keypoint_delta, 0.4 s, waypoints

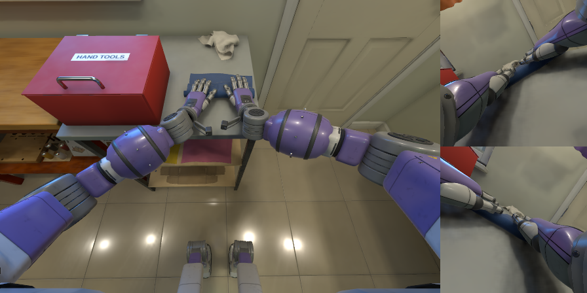R 56 499 449, -12 89 45, -1 -45 89, 30, tips 55 104 74, 27 143 97, 4 154 102, -18 146 97. L -58 501 433, 17 89 43, -11 45 -88, 29, tips 56 -104 75, 27 -143 96, 4 -153 102, -18 -145 97. Base. Head 0 62. Camera 1316, 0 88 47, 100 0 0

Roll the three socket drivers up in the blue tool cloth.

R500501522500503495500499503t500499501i500500500r500499501 L503503521499502496500498504t500500500i500499501m500500500r500502502 B500500500 E501499
